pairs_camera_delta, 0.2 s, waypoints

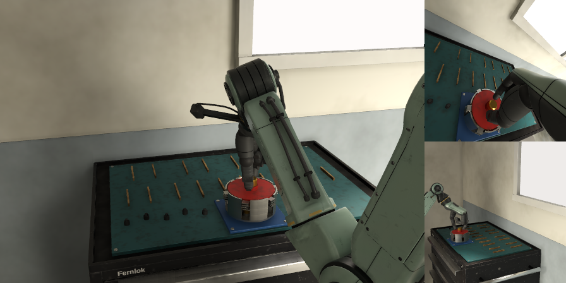R 84 73 858, 1 92 38, 31 -37 88, 18, tips 20 30 149, 20 82 150, 8 53 90, -13 48 79. Base. Camera 476, 0 -93 -37

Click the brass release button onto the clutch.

position x=+0 y=+1 z=+0 rotation rx=+0.1 ry=+0.0 rz=-0.1 grip=-1 thumb thumb_x=+0 thumb_y=+2 thumb_z=+0 index index_x=+0 index_y=-1 index_z=+0 middle middle_x=+0 middle_y=+0 middle_z=-1 ring ring_x=+0 ring_y=+0 ring_z=+0 | base forward=+0 left=+0 turn_left=+0.0
